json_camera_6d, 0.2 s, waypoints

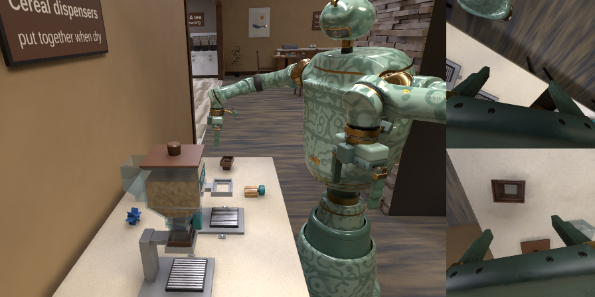R -31 -45 1390, -3 93 36, 4 36 -93, 110. L 294 94 657, 3 93 37, 30 34 -89, 110. Base. Camera 1375, -3 -93 -37
{"right": {"position": [-0.031, -0.045, 1.390], "rotation": [0.999, 0.012, 0.050, 0.042, 0.363, -0.931], "gripper": 0.110}, "left": {"position": [0.294, 0.094, 0.657], "rotation": [0.955, -0.134, 0.265, 0.296, 0.342, -0.892], "gripper": 0.110}, "base": [0.000, 0.000, 0.000]}

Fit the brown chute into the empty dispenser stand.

{"right": {"position": [-0.032, -0.043, 1.391], "rotation": [0.999, 0.009, 0.049, 0.043, 0.364, -0.931], "gripper": 0.110}, "left": {"position": [0.294, 0.095, 0.657], "rotation": [0.955, -0.135, 0.265, 0.296, 0.343, -0.892], "gripper": 0.110}, "base": [0.000, 0.000, 0.000]}
